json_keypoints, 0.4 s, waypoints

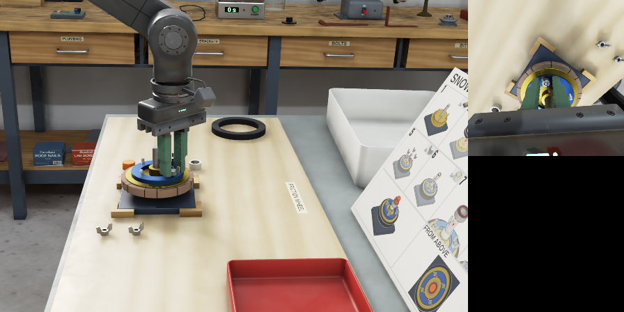R 557 -26 84, 0 0 -100, -75 -66 0, 20. Base. Camera 581 -1016 500, 7 93 -37, 100 -7 4
{"arm": {"points": [556.3, -25.7, 203.9, 571.6, -12.4, 83.9, 541.6, -39.0, 83.9]}, "base": [0.0, 0.0, 0.000]}

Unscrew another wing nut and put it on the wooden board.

{"arm": {"points": [556.1, -26.1, 203.3, 564.0, -19.4, 83.3, 549.0, -32.7, 83.2]}, "base": [0.0, 0.2, 0.000]}
